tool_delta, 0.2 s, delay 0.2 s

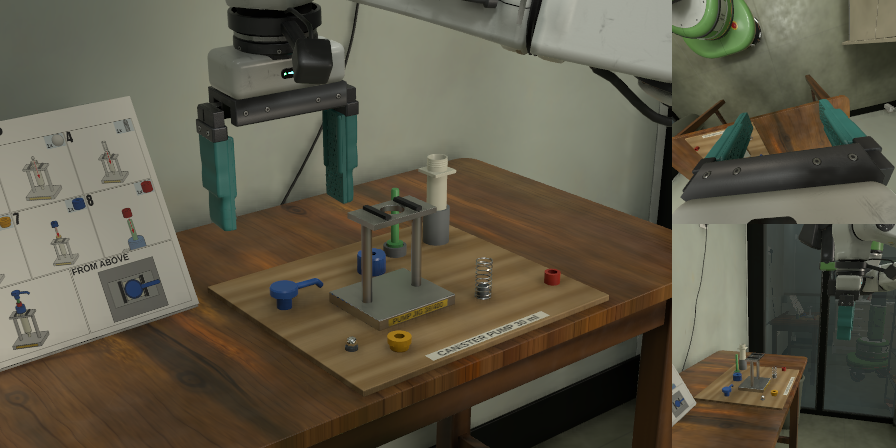R -47 307 829, 1 100 2, -86 2 -51, 94. Base. Camera 663, -1 37 93, 100 1 0

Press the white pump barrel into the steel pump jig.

R438503509504497514500 B500500500
